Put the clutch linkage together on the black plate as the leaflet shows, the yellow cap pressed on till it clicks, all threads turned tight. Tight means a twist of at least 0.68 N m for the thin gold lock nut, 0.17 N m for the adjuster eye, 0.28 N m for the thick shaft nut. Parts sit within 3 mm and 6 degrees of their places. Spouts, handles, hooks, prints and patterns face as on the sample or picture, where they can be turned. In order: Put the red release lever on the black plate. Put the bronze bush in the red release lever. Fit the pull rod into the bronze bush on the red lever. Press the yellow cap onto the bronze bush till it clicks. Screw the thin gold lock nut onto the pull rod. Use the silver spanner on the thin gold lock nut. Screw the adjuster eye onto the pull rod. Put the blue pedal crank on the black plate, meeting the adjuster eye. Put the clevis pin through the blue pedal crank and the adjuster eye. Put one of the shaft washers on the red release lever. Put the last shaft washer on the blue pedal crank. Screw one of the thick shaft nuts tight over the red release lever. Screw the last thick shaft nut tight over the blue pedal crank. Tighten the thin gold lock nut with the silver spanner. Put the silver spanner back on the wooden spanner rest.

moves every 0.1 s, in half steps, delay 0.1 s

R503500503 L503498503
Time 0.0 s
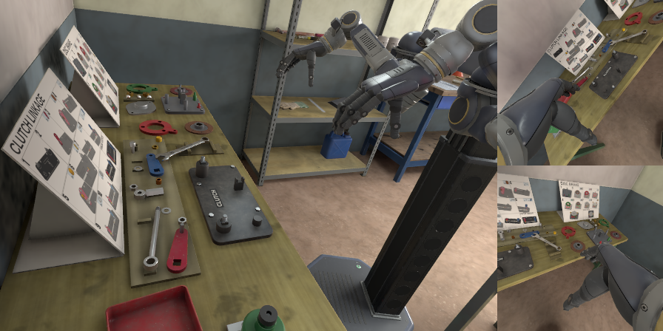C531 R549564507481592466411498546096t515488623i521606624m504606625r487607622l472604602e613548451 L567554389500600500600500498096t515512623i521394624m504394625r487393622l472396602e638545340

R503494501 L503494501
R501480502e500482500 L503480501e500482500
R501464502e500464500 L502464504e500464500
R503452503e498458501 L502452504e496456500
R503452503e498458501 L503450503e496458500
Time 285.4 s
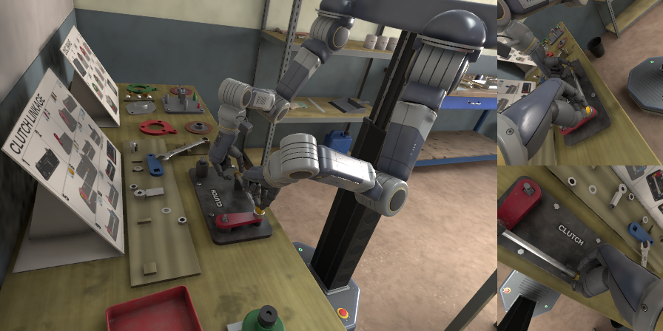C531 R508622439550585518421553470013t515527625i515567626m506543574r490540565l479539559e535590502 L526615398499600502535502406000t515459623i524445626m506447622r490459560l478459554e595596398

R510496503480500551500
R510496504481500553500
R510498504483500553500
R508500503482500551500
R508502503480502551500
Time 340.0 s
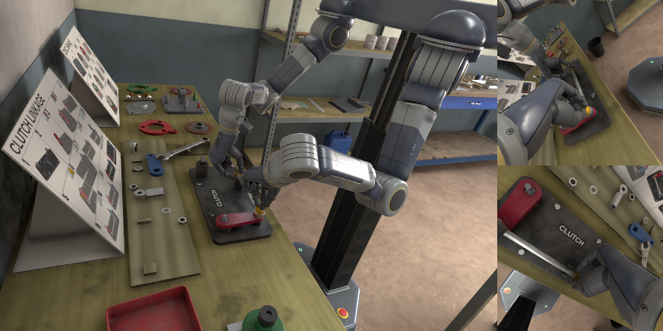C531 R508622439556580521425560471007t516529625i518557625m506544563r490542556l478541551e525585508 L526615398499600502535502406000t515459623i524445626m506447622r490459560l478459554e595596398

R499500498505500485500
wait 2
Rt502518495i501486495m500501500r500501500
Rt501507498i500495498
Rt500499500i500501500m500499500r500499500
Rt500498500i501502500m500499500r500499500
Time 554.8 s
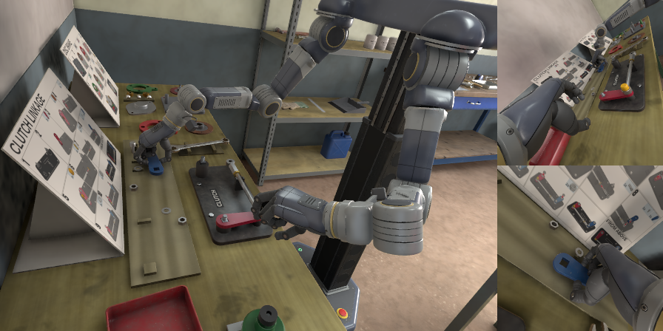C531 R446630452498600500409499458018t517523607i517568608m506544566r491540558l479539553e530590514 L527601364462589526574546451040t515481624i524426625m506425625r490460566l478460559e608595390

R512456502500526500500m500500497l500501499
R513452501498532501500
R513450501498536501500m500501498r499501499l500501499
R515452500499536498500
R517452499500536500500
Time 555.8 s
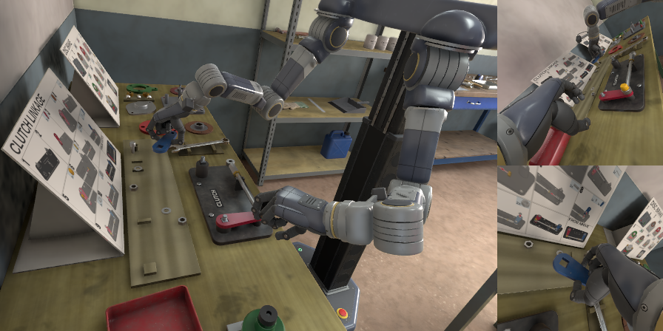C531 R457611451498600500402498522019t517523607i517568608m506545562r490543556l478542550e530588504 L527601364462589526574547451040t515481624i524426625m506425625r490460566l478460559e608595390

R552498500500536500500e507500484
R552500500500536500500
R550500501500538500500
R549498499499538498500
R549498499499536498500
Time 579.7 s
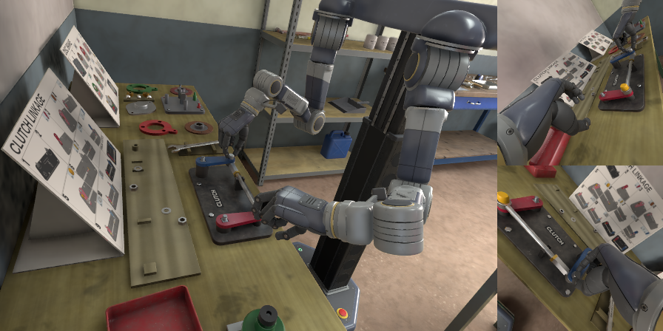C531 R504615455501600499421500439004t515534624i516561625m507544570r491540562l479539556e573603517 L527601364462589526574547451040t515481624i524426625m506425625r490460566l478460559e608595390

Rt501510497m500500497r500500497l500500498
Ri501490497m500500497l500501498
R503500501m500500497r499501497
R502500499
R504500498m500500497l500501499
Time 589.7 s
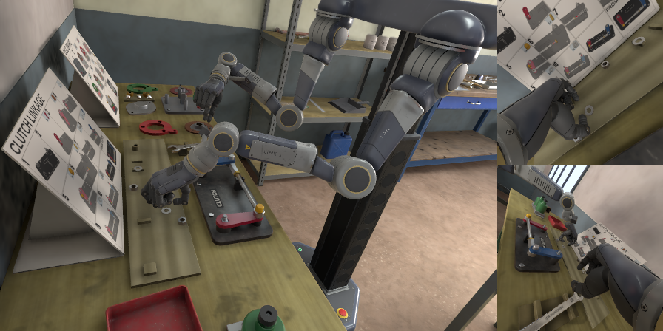C531 R481600484489588455478453414015t515526624i516567625m507544574r490540566l479539559e552598503 L467627399495600499597505522019t517477606i517430608m506457574r490460566l479461560e573587398

L501506502
L502512504
L502518504
L503522503
L503522503
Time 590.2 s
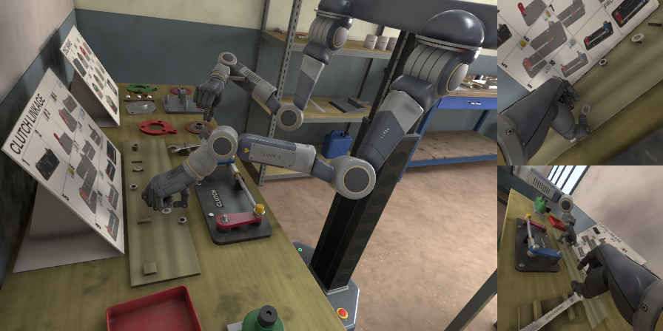C531 R481600484489588455478453414015t515526624i516567625m507544574r490540566l479539559e552598503 L467631400495600499597505522019t517477606i517430608m506457574r490460566l479461560e574588398

L503518501
L503512501
L503508501
Lt500500501
L502504499
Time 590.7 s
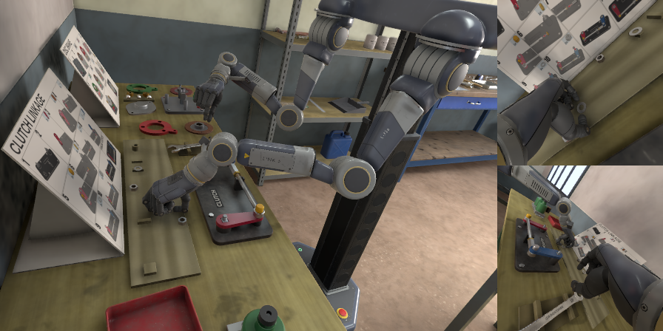C531 R481600484488588455478453414015t515526624i516567625m507544574r490540566l479539559e552598503 L467634400495600499597505522018t517476605i517430608m506457574r490460566l479461560e574588399

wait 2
Lt501496501i500505500
L502502499
Li501505500
Lt501497500i501505500
Li500505500
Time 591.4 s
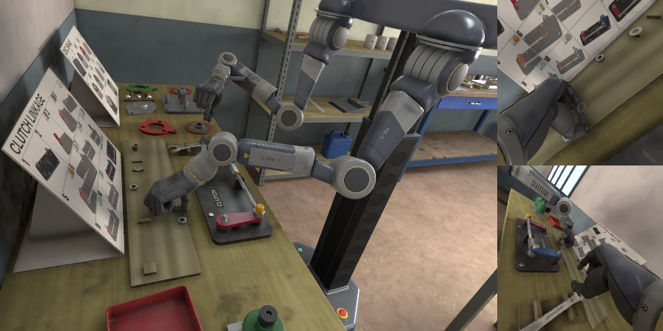C531 R481600484489588455478453414015t515526624i516567625m507544574r490540566l479539559e552598503 L467634400495600499597505522013t517474606i518434608m506457574r490460566l479461560e574588399

Lt500498500i500505500
Lt500497501i500505500
Lt500496501i501505500
Lt500499500i500502499
Lt500497498i501504497m500500497r500500497l500500498
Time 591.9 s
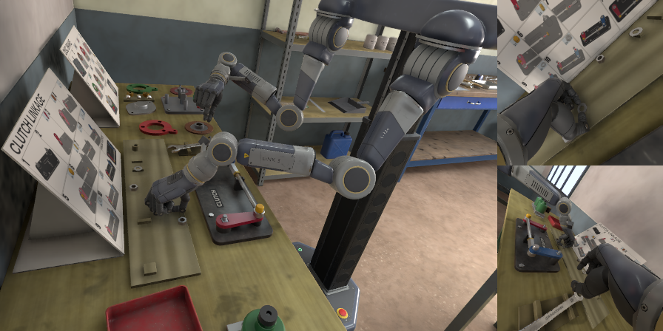C531 R481600484488588455478453414015t515526624i516567625m507544574r490540566l479539559e552598503 L467633400495600499597505522009t517472607i518439609m506457574r490460566l479461560e574588399

Ll501500497
L502500499t500495498i501506497m500500497
L502496499m500500497r500500497l501500497
L502490499
L504482498m500500497r500500497l500500497
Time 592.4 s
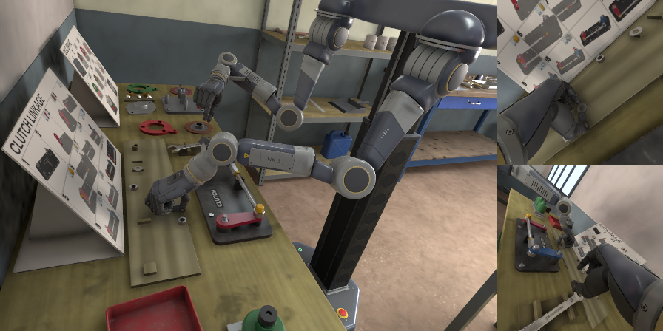C531 R481600484489588455478453414015t515526624i516567625m507544574r490540566l479539559e552598503 L467634400495600499597505522009t518471607i518438609m506457570r491460563l480461557e574588399

L508468499t500498499i501506498m500500497l500499498
L514454498500498500500i501505498m500499498r499499499l500499499e502496488
L522442495500496500500l500499500
L531438492500496500500t500498498m500500501
L545446488500496500500i501505498
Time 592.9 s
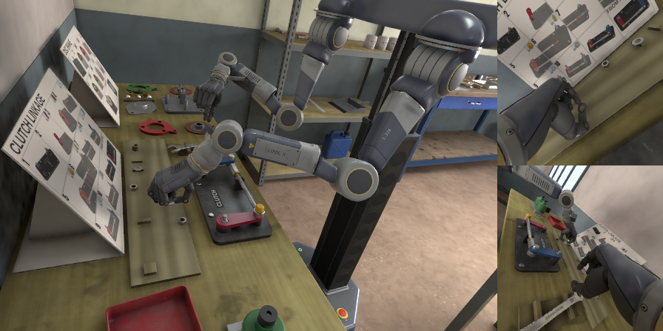C531 R481600484489588455478453414015t515526624i516567625m507544574r490540566l479539559e552598503 L471622399495600499597505524009t518471607i518438609m506456566r490459560l479460554e576589397

L558460483500494500500
L572476479499494498500
L581490476499496498500t499497498i501506497
L584502474500496500500m500500499r500499499l500499500
L581510476500494500500i501507497m500499498l500499499
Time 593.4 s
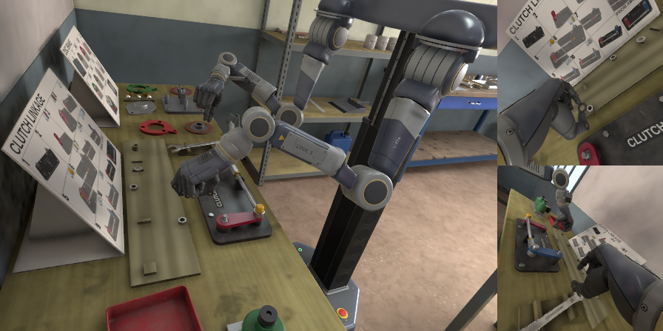C531 R481600484489588455478453414015t515526624i516567625m507544574r490540566l479539559e552598503 L489614394495600498596506529008t518470607i518438609m506456567r490459560l479460554e591596400

L572516479r500499498
L559520485499496498500t500496498l500500499
L539520490t500497498i501506497
L524516495t500498498i501505497
L512510497m500501501r500500501l501500501
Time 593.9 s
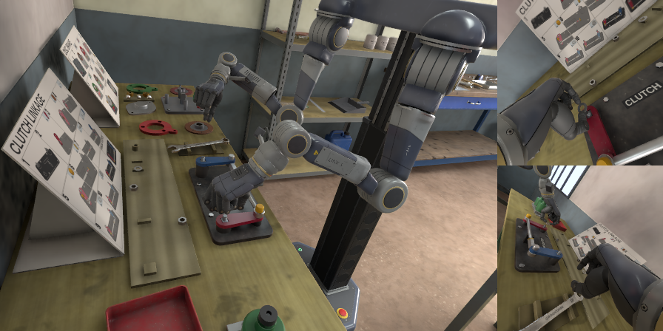C531 R481600484489588455478453414015t515526624i516567625m507544574r490540566l479539559e552598503 L504619389495600498594506532009t518471607i518438609m506455566r490458558l478459553e603601409

Lt499498498m500501502r500500502
hold
hold
L503500501
L501504502499498503500
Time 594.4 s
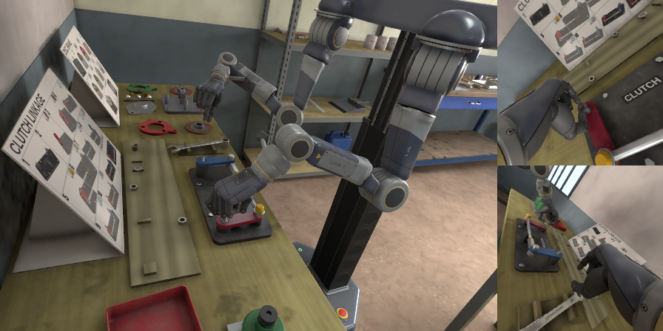C531 R481600484489588455478453414015t515526624i516567625m507544574r490540566l479539559e552598503 L505620389495600498595505532008t518470607i518438609m506456567r490458560l479459554e603601409

L500510500500498504500
L503512501500500504500
L503510501
hold
L502502499
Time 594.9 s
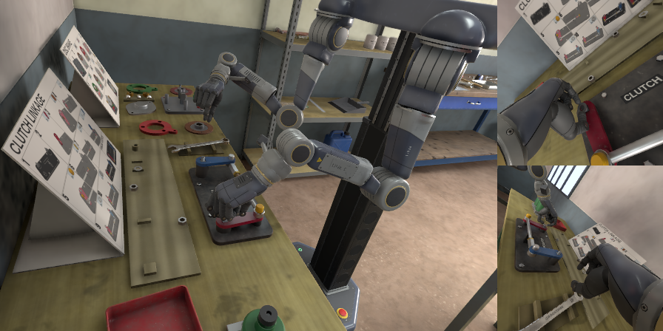C531 R481600484489588455478453414015t515526624i516567625m507544574r490540566l479539559e552598503 L505623389493600497594508533008t518470607i518438609m506456567r490458560l479459554e605601412

hold
hold
hold
L501502502
L501506502
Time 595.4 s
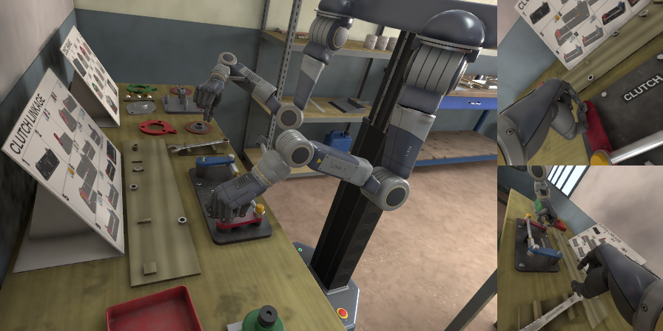C531 R481600484489588455478453414015t515526624i516567625m507544574r490540566l479539559e552598503 L505623389493600497594508533008t518470607i518438609m506456567r490458560l479459554e605601412

L503508501
L503508501
hold
hold
hold
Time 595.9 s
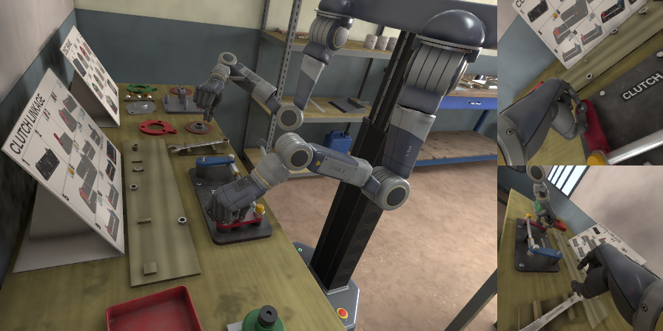C531 R481600484489588455478453414015t515526624i516567625m507544574r490540566l479539559e552598503 L505625389493600497594508533008t518470607i518438609m506456567r490458560l479459554e605602413

hold
Li501504499l500500501
Lt500499500i500501500l500500501
Lt500501500i500499500l500500499
Lt500503500i500498499l500500499
Lt500505501i500496499
Lt499505500i499493499m500500503r500500502l500500502
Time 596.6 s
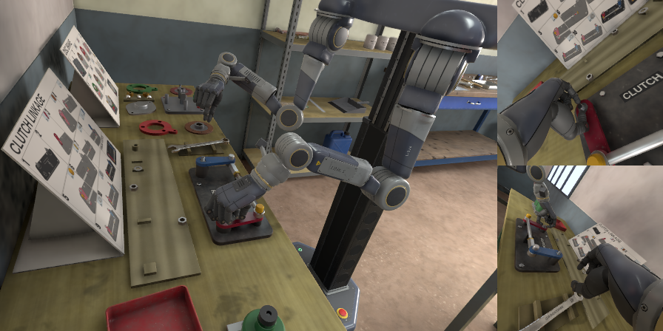C531 R481600484489588455478453414015t515526624i516567625m507544574r490540566l479539559e552598503 L505625389493600497594508533011t517472607i518436609m506456567r490458560l478459554e605602413

Lt499503500m500500505r500502503
Lt500501499m500500505r500501504l500500503
Li500499500m500500504r500502503
Lr500500502l500500502
Li500501500r500500502
hold
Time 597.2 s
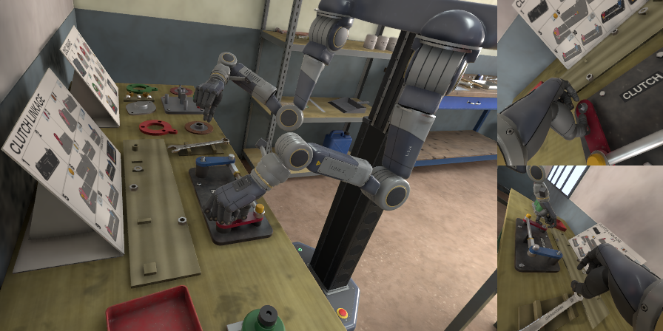C531 R481600484489588455478453414015t515526624i516567625m507544574r490540566l479539559e552598503 L505625389493600497594508533017t517476606i517431608m506457574r490460566l478459558e605602413

hold
Rt500498501i499502501 Ll501501501
Rt500491502i499512502
Rt500478502i499525501
Rt500468499i500531498 Ll500501501
Rt501470497i501527496
hold
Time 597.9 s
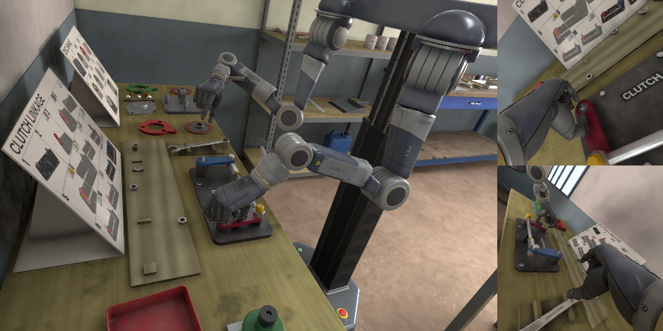C531 R481600484489588455478453414061t515496625i515599625m507544574r490540566l479539559e552598503 L505625389493600497594508533017t517476606i517431608m506457574r490460566l478461559e605602413

Rt500492498
hold
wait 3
R498502496t500511501i500486502 L503492501
R491504489502500499500i500481497 L502484499
R481508480506500500500t500513501i500483496 L505472496501504502500
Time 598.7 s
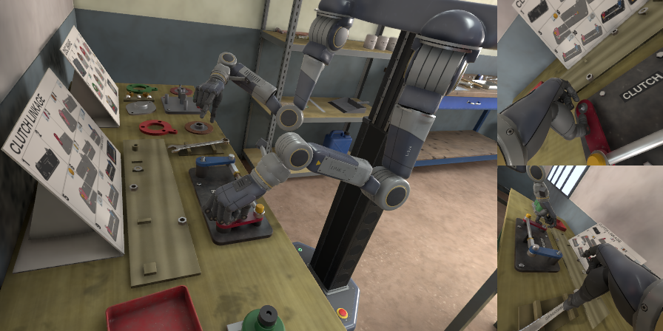C531 R480601483489589455478453414063t515493624i515599625m507544574r490540566l479539559e552598503 L505624389493600497594508533017t517476606i517431608m506457574r490460566l478461559e605601412

R473514472508500499500t500510496i500487486 L508464494501508502500
R467518466510502498500t500512489i501489485 L514464488500514506500
R463518463510502498500t501513483i501489489 L521466478502522510500
R463518461510502498500i501491495 L529472471503528512500
R462518459512502497500t501511491i500497499 L533476469502532514500
